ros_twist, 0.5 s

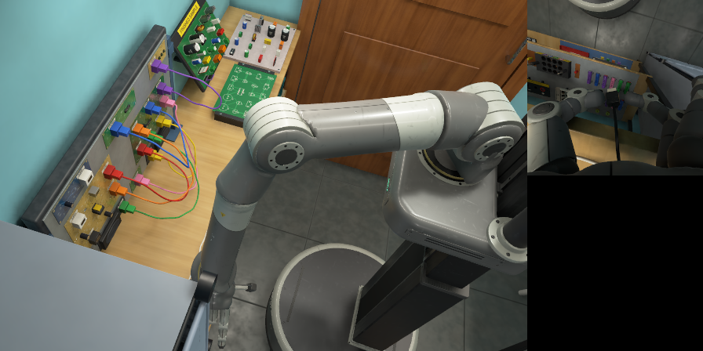R 456 277 745, 0 -11 -99, -24 96 -11, 29, tips 0 -28 157, 30 119 162, 0 24 160, -30 122 159. Base. Camera 342 651 1946, 8 -56 -83, -95 -31 11

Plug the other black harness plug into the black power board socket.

twist: {linear: {x: 0.004, y: 0.004, z: 0.021}, angular: {x: -0.02, y: 0.03, z: 0.00}}
gripper: {position: 0.029}
thumb: {thumb_x: 0.000, thumb_y: 0.000, thumb_z: 0.000}
index: {index_x: 0.000, index_y: 0.002, index_z: -0.001}
middle: {middle_x: 0.000, middle_y: 0.000, middle_z: 0.000}
ring: {ring_x: 0.000, ring_y: 0.000, ring_z: 0.000}
cmd_vel: {linear: {x: 0.000, y: 0.000}, angular: {z: 0.000}}
